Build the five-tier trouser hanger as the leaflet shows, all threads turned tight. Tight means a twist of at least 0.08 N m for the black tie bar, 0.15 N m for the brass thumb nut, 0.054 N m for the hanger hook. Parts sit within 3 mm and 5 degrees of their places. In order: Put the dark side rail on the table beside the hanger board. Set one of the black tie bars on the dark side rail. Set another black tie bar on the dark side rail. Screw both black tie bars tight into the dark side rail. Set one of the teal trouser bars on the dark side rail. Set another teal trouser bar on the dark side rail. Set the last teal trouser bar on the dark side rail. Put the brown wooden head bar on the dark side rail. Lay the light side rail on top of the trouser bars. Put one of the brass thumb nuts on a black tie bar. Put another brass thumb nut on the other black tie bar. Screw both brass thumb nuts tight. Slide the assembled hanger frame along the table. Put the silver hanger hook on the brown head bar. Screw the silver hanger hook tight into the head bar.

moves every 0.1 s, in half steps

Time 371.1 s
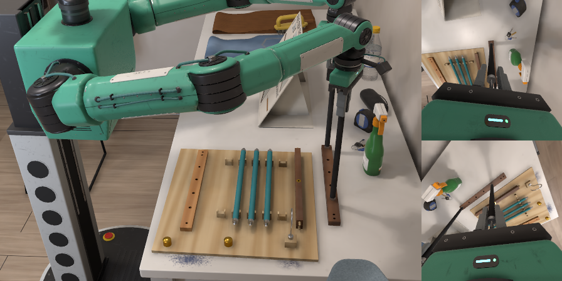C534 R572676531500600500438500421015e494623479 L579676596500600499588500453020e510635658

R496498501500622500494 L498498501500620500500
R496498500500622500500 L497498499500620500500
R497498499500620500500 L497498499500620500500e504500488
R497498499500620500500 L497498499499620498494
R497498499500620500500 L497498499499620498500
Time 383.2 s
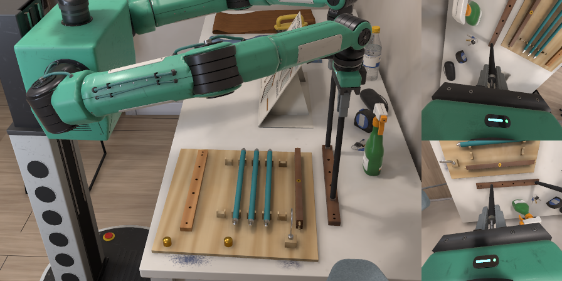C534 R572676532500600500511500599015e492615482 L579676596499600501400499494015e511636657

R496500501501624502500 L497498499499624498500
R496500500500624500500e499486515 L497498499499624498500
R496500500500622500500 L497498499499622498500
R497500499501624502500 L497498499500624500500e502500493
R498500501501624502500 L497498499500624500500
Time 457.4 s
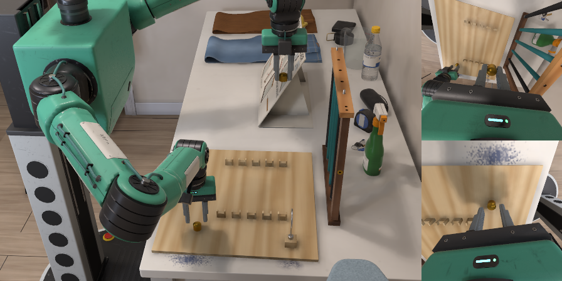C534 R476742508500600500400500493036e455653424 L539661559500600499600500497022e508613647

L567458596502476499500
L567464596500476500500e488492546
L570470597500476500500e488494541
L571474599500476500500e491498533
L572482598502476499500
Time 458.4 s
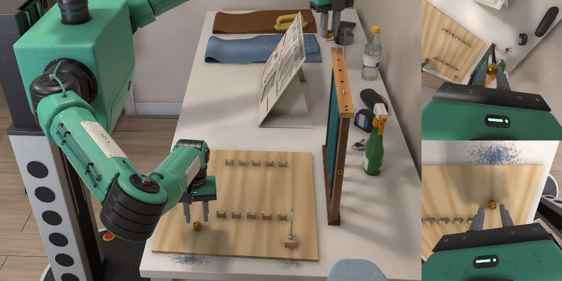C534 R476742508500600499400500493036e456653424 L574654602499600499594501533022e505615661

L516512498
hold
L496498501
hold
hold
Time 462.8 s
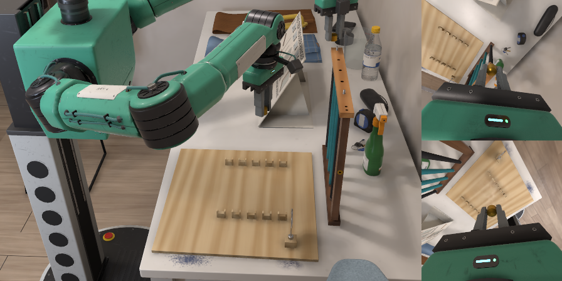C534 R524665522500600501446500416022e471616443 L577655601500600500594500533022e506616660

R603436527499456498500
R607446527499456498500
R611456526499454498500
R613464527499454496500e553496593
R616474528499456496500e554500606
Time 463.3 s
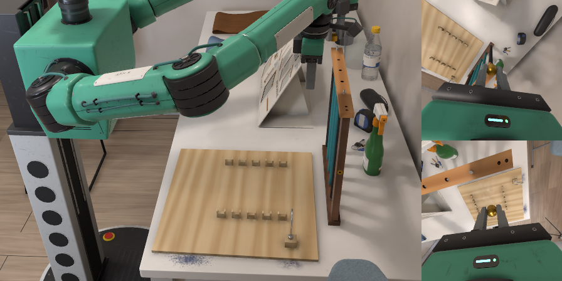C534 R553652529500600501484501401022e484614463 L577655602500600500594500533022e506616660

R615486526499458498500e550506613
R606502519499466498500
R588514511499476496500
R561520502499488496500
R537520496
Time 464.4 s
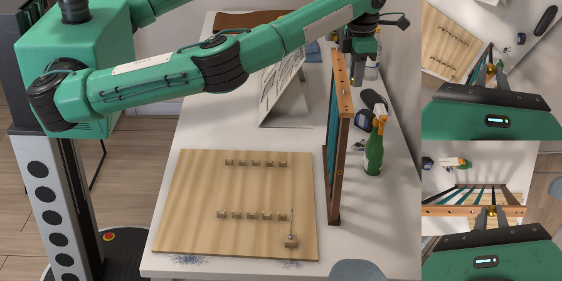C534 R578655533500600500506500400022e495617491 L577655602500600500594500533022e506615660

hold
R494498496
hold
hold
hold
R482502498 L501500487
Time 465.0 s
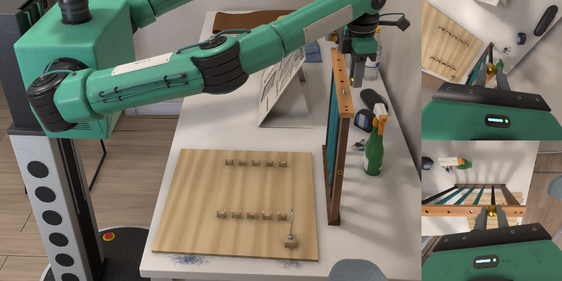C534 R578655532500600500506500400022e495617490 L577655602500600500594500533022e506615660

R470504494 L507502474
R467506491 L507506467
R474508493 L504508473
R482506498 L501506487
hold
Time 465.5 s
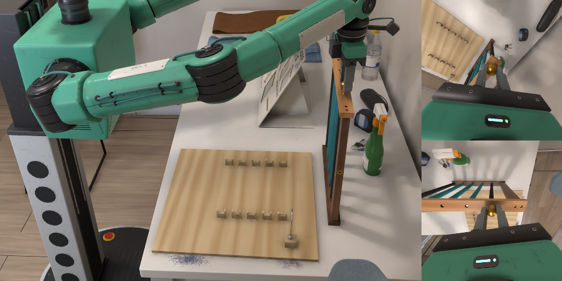C534 R572658531500600500506500400022e493618482 L579657596500600500594500533022e507617655

hold
hold
hold
hold
hold
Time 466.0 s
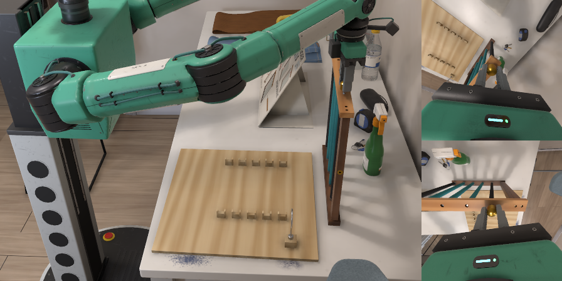C534 R572658531500600500506500400022e493618482 L579657596500600500594500533022e507617655

hold
R497500499 L497500499
R497504499 L497502499
R497504499 L498504501
R497504499 L496504501
R496504500 L496504500
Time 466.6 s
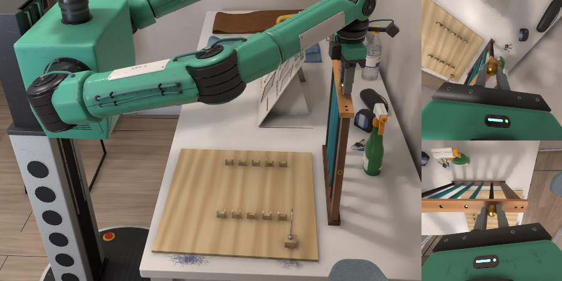C534 R572659531500600500506500400022e493618481 L579659596500600500594500533022e508617655

R496506500 L497504499
L497504499
R498504501 L498504501
R498504501 L498504501
L497504499
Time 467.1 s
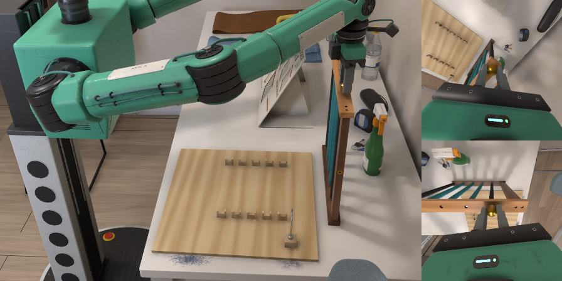C534 R572659531500600500506500400022e493618481 L579660596500600500594500533022e508618655

L497504499
hold
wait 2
R500504500
R502502499
R499502498
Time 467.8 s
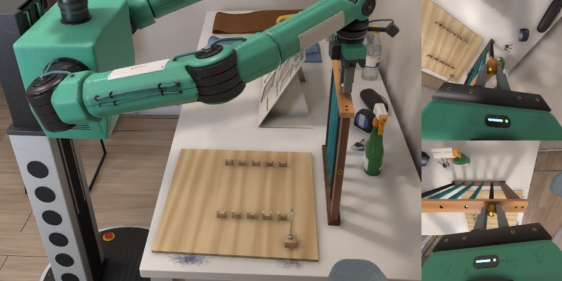C534 R572659531500600500506500400022e494618482 L579660596500600500594500533022e508618655

R499502496
R496502495
R494502496
R493502498
R494502502
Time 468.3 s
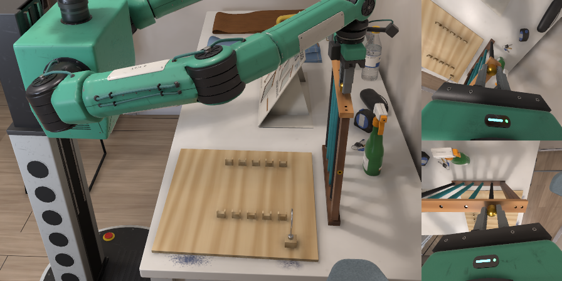C534 R571659531501600500506500400022e493618481 L579660596500600500594500533022e508618655

R497502503
R498502505
R500502504
R501502504
R502500499
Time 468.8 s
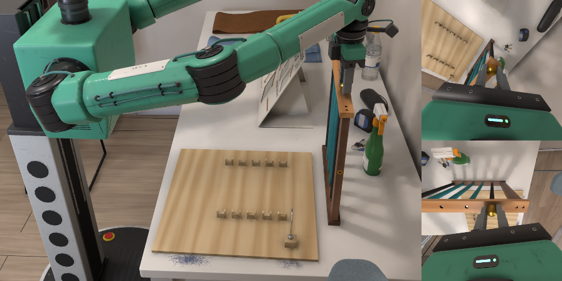C534 R572659532500600500506500400022e494619482 L579660596500600500594500533022e508618655

R500498496
R497500497
R495502498
hold
hold
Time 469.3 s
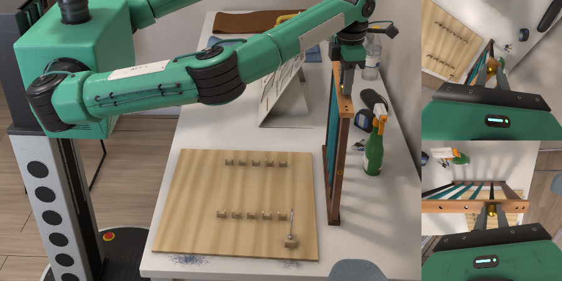C534 R572660531500600500506500400022e494619481 L579660596500600500594500533022e508618655

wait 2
R502500499
R503502497
R500504494
R496502491
R493500492
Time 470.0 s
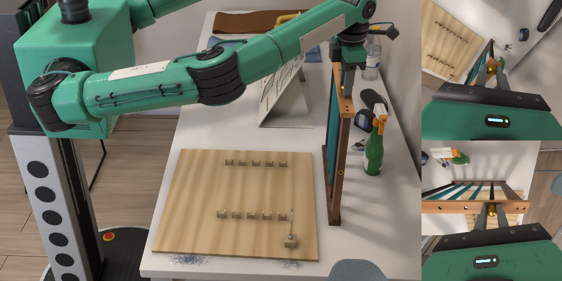C534 R572660531500600500507500400022e494619481 L579660596500600499594500533022e508618655

R492500495
R490500497
R492502501
R495502504
R500502504
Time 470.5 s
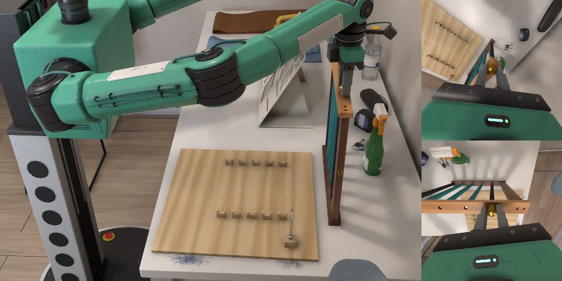C534 R571660531501600500506500400022e493619480 L578660596500600499594500533022e508618655

R501502504
R503502503
R504502499
R501502497
R497502497
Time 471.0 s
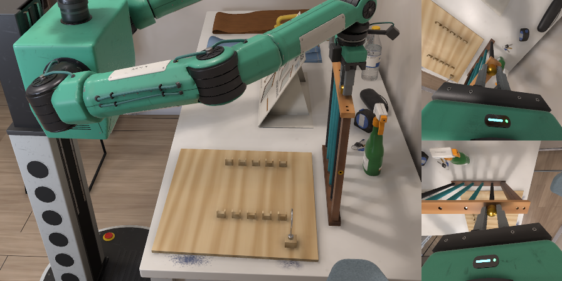C534 R572660531500600500506500400022e494619482 L579660596500600499594500533022e508618655

R495502498
R495502498
hold
hold
R497502499500506500500 L498504501502506499500
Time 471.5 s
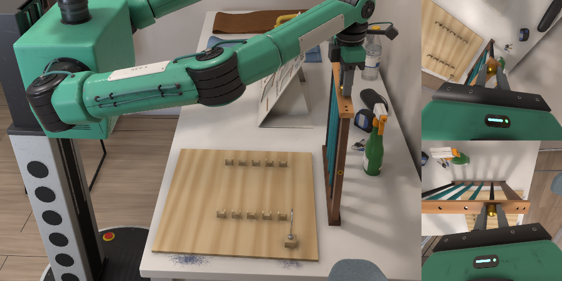C534 R572660531500600500506500400022e494619481 L579660596500600499594500533022e508618655

R497502499500538500500 L498502501502540499500
R497502499500574500500 L498502501502576499500
R497500499500594500500 L498500501502596499500
R497500499502598499500 L497500499502600499500
R497500499502598499500 L496502500499598498500
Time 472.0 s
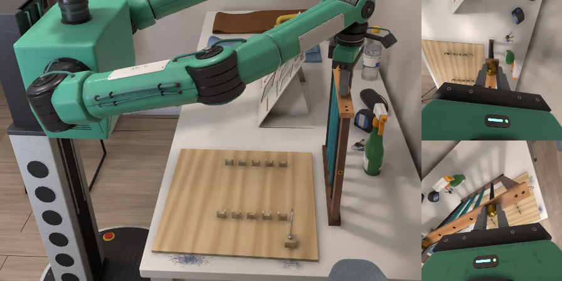C534 R572660531501600500447500415022e493618481 L579660596500600500596500471022e508620655

R497502499501596502500 L496500500499596498500
R498500501501594502500 L498500501501596497500
R497500499502596499500 L497500499502598499500
R497502499502596499500 L496500500502598499500
R497502499500598500500 L496500500500598500500
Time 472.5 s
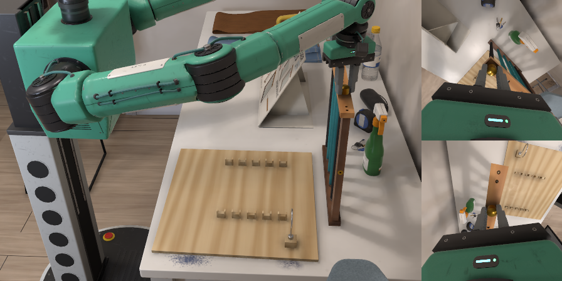C534 R572660531500600500401500485022e493617481 L579660596501600500539499408022e509624656

R497500499500598500500 L496500501500600500500
R497500499500598500500 L498500501500600500500
R497500499500598500500 L496502501499600498500
R497500499500596500500 L496500501501598497500
R497500499500598500500 L496500501501598497500
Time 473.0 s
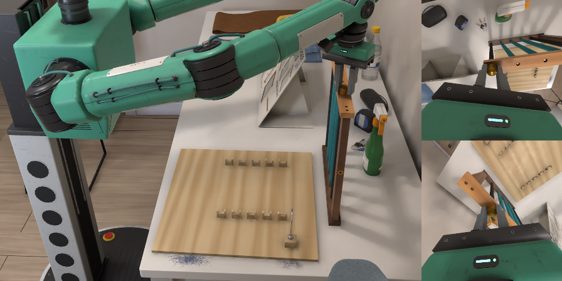C534 R571660531501600500426501567022e492615481 L578660596501600499452499413022e510626656

R499500498500598500500 L496500501502598499500
R499500498500598500500 L496500501502600499500
R499500498500598500500 L496502501502600499500
R497500499502598499500 L497500503502598499500
R499500498502598499500 L499500503502598499500
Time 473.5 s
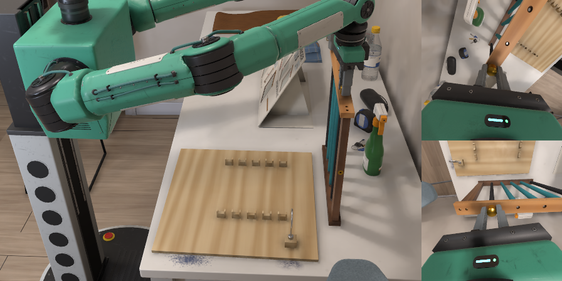C534 R571660531500600500506500600022e492614482 L578660596500600498401500484022e510629656

R499500498501596502500 L499500503502598499500
R499500498501594502500 L499500503501596497500
R497500499500594500500 L497502503501596497500
R497500499500594500500 L497502503501596497500
R497500497500596500500 L499500503501598497500
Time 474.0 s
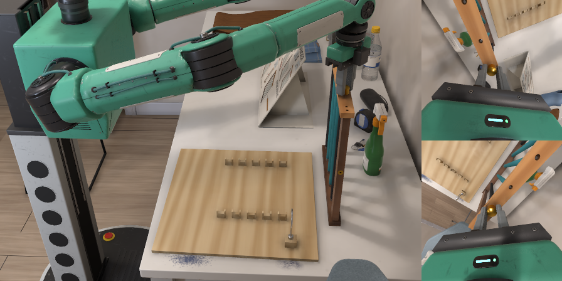C534 R571660531500600500580500560022e492612483 L578660596499600498425500566022e511630655

R499500496500598500500 L499500503502598499500
R499500498500600500500 L499500503501598497500
R497500499501598502500 L498500501501598497500
R497500497500596500500 L498502501501598497500
R497500497500592500500 L498502501501594497500
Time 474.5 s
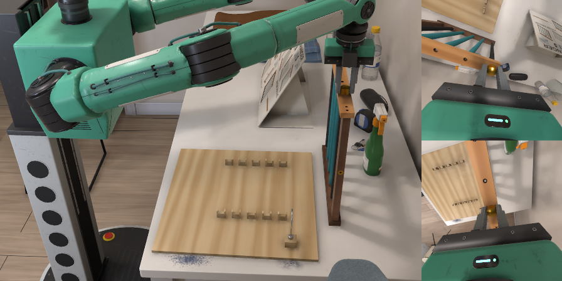C534 R572660531500600500597500477022e491609483 L579660596499600499504501600022e511631654

R497500497501562502500 L498500501502564499500
R497500499501526502500
L498500501500504500500
hold
R497498499500500500500
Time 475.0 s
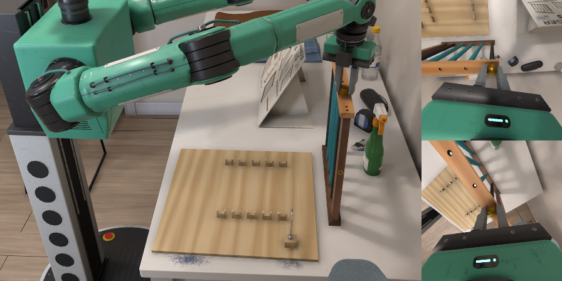C534 R572660531500600500587500450022e491609484 L579660596499600499532501595022e511632654

R497498499 L498500501
hold
hold
R497498499500500500500
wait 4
R496500500500450500510 L496502501502452499510
R495500498499400498500 L496500501502404499500
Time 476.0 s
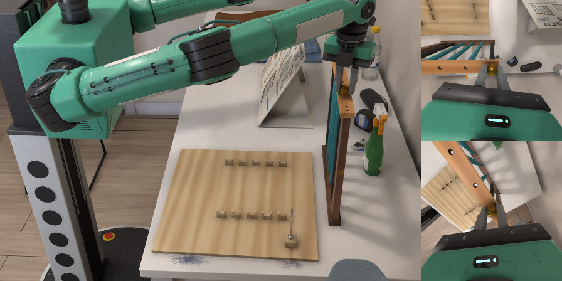C534 R572660531500600501592500460022e491609484 L579660596499600500521501598025e511632654

R497500497499380498500 L496500501501380502500e502502493
R497500499499382498500 L497498499501380502500
R497498499499380498500 L497498499500380500500
R496498500499380498500 L495498498500380500500
R496498500500380500500 L496496500500382500500e502498493
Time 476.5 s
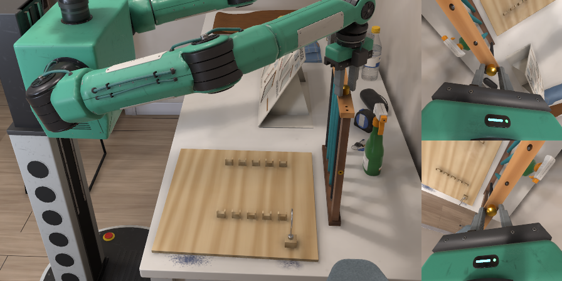C534 R572661531501600500578499563032e492613482 L579661596499600500423499564032e511633654

R497500499500380500500 L497498499501380502500
R497498499499380498500 L497498499501380502500e498484494
R497498499499382498500 L497500499501382502500
R496498500499382498500 L496496500500382500500e500488496
R496500501499380498500 L496498500500380500500
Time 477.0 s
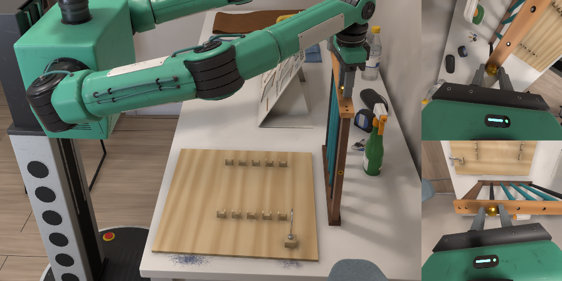C534 R572661531500600500481500598032e493616481 L579661596499600500407499462032e511631654

R498498501502380499500 L497496499500380500500
R497498499500380500500 L497498499501380502500e501500491
R497498499499382498500 L497498499501382502500
R496500500499382498500 L496498500500380500500
R496498500500380500500 L496498500500380500500e500500496
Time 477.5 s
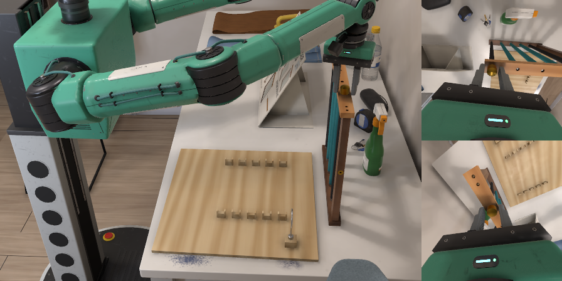C534 R572661531500600500404500529032e493619481 L579661596499600500490499401032e511630654

R497498499500380500500 L498498501498380501500
R498498501501380497500e505504509 L498496501498382501500
R496498501501380497500 L498500501501382502500
R496498500499382498500 L497498499501380502500e501498491
R497498499499382498500 L497498499500380500500
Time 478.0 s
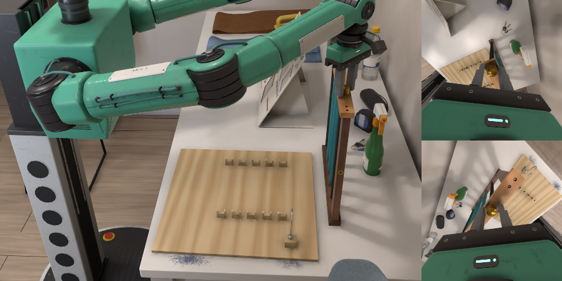C534 R572661531500600501430501428032e494620480 L579661596499600499583501445032e511630655

R497498499499382498500 L496496500500382500500
R497498499500388500500 L496498500501390502500
R496500500500424500500 L498500501501424502500e501496491
R497500499500474500484 L497500499500474500484
R497498499500538500500 L496496500499538498500
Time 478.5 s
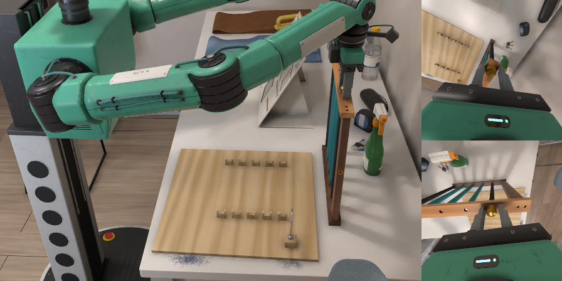C534 R572661531500600501498501400024e494622480 L579661596499600499599501517029e510629655

R496496500498590501500 L496498500499590498500
R496496500498616501500 L498498501499616498500
R497496499500620500500 L497496499499620498500e503498490
R497496499502622499493 L497496499499620498492
R497496499501622502500 L496496500499620498500
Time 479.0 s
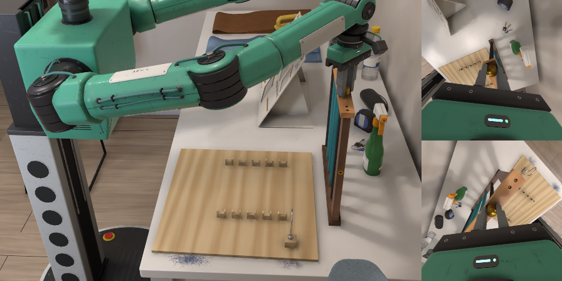C534 R572661531500600500417500444022e494621481 L579661596499600499571500430022e511630655

R496496500501620502500e499490509 L496498500499622498500
R496496500500620500500 L496498500499622498500
R496496500500622500500 L497496499499622498500e501498491
R497496499500620500500 L497496499499620498500
R497496499501620502500 L498496501499618498500
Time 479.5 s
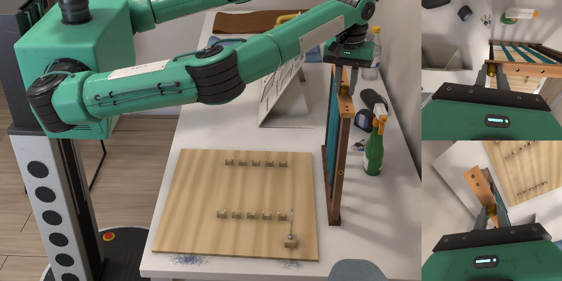C534 R572661531500600500412500548022e493618481 L579661596498600499469499405022e511630654

R496496500501620502500 L496498501499620498500e500502496
R496498500500620500500 L496498501499620498500
R496498500500620500500 L496498501499620498500
R497498499501620502500 L497498503499620498500e503500492
R497498499501620502500 L499496503499620498500
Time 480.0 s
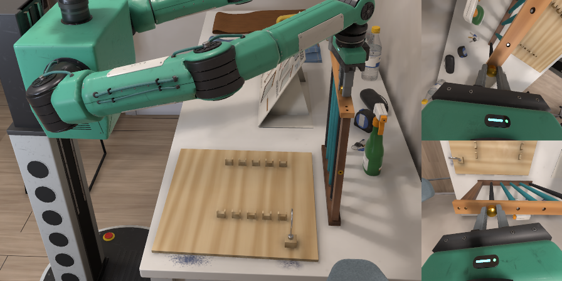C534 R572661531500600500502500600022e493616481 L578661596498600499401498483022e511630654

R497498499501620502500 L499496503501620497500
R497498499501620502500 L497498503501620497500
R495498498501620502500e500488511 L497498503499620498500e502498493
R495498498500622500500 L499498503499620498500
R497498497500620500500 L499498503499620498500
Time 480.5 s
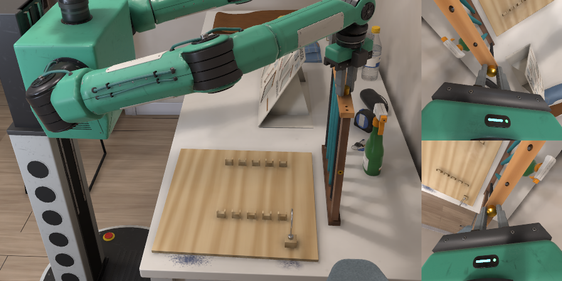C534 R572661531500600500590500544022e492612482 L579661596499600500439499580022e511630654

R497498499501620502500 L498498501499620498500e502500493
R497498499501620502500 L498498501499620498500
R497498497500612500500 L498498501499612498500
R497498497500572500500 L498498501499572498500
L497496499499528498500
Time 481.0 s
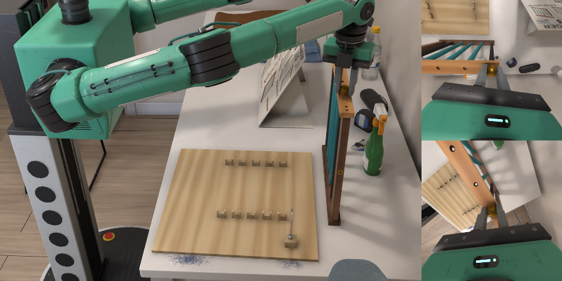C534 R572661531501600500588500453022e491609483 L579661596499600500530500595022e511631654

hold
R497496499500500500500
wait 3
R495498498
hold
hold
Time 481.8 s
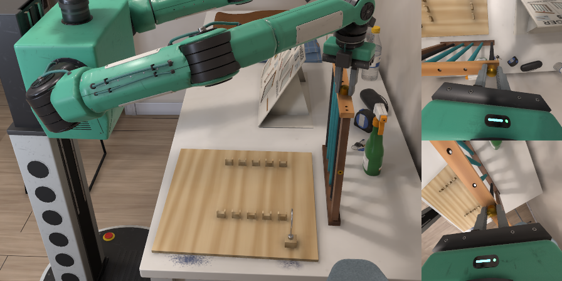C534 R572661531501600500587500451022e491609483 L579661596499600500532500595022e511631655

hold
R497498499500452500510 L496496500500452500510e502496493
R497498499500404500500 L496496500500404500500
R497498497500382500500 L497496499500382500500
R496498500497382499500 L497498499500382500500e500500494
